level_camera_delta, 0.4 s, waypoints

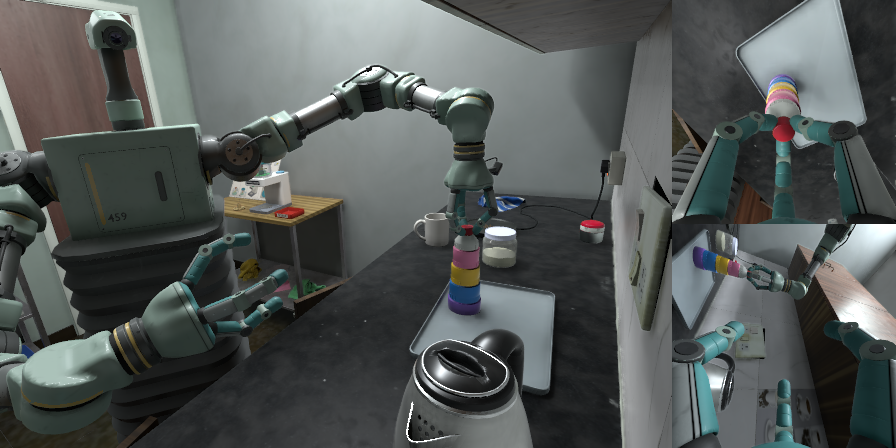R -114 209 445, 82 -22 53, -6 -95 -31, 99, tips 0 -58 146, 50 29 146, -49 29 147. L 262 271 740, 1 100 -1, 87 -1 -49, 17, tips 0 16 145, 14 -8 145, -14 -9 145. Base. Camera 469, -2 31 95, 100 8 0

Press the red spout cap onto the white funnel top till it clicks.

R501500500501500501501t500500500i500500500m500500500 L498518500501501502509t500471481i463521467m536521469 B500500500
